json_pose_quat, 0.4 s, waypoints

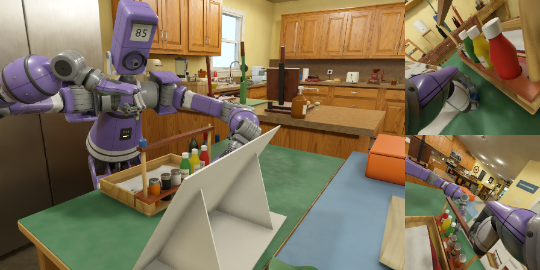R 474 -103 267, 5 32 -95, 46 83 31, 0, tips 21 44 80, 17 46 124, 6 44 75, -10 41 66. L 561 134 17, 0 -7 -100, -5 100 -7, 14, tips 14 -33 124, 24 -62 126, 6 -61 125, -10 -40 59. Base. Camera 1218 -372 424, -80 54 -26, 56 83 1
{"right": {"position": [0.474, -0.103, 0.267], "rotation": [0.013, -0.238, -0.957, -0.165], "gripper": 0.000, "thumb": [0.021, 0.044, 0.080], "index": [0.017, 0.046, 0.124], "middle": [0.006, 0.044, 0.075], "ring": [-0.010, 0.041, 0.066]}, "left": {"position": [0.561, 0.134, 0.017], "rotation": [0.001, 0.023, -0.999, 0.036], "gripper": 0.014, "thumb": [0.014, -0.033, 0.124], "index": [0.024, -0.062, 0.126], "middle": [0.006, -0.061, 0.125], "ring": [-0.010, -0.040, 0.059]}, "base": [0.000, 0.000, 0.000]}

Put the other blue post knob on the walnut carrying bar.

{"right": {"index": [0.017, 0.047, 0.125], "middle": [0.007, 0.044, 0.074]}, "left": {"position": [0.562, 0.134, 0.029], "rotation": [-0.003, 0.023, -0.999, 0.035], "gripper": 0.000, "thumb": [0.016, -0.047, 0.120], "index": [0.023, -0.053, 0.123], "middle": [0.006, -0.055, 0.123], "ring": [-0.010, -0.042, 0.056]}}
